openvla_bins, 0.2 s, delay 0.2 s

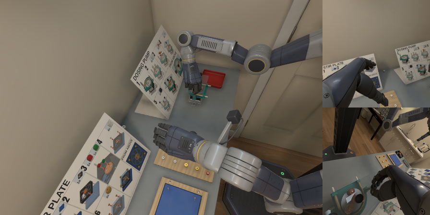R 161 -88 915, 9 58 81, 20 78 -59, 12, tips 16 32 125, 24 60 126, 6 60 125, -10 42 56, -22 41 51. L 51 80 590, -2 5 100, 94 33 1, 96, tips 15 12 123, 21 -106 124, 4 -106 125, -13 -107 122, -28 -104 102. Base. Camera 1635, -9 -59 -81

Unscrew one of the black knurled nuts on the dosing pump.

128 128 128 133 163 175 56 128 125 128 128 131 128 128 131 128 128 128 128 128 128 128 128 128 128 128 128 128 255 128 128 128 128 128 128 128 128 128 128 128 128 128 128 128 128 128 128
